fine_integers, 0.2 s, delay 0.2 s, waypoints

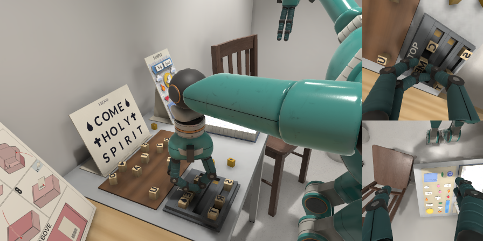R 328 -216 1043, 0 0 -100, 0 100 0, 126, tips 0 -75 146, 12 74 147, -12 74 147. L 395 457 822, 1 -1 -100, -90 -44 0, 0, tips 0 13 146, 12 -16 147, -12 9 131. Base. Camera 195 842 1223, 43 -77 -47, -88 -47 -4
32765,-21604,104327,4,31404,-28,12610,0,-7490,14558,1151,7364,14673,-1152,7364,14673,39501,45690,82213,26637,-16574,226,0,0,1326,14585,1152,-1559,14688,-1151,901,13086,0,0,0

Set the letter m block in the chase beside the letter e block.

32701,-21546,104300,-3,31418,4,12610,0,-7487,14560,1151,7360,14675,-1152,7360,14675,39436,45655,81463,26634,-16581,253,0,0,486,14247,1152,-973,14501,-1152,1086,12981,-8,-9,1
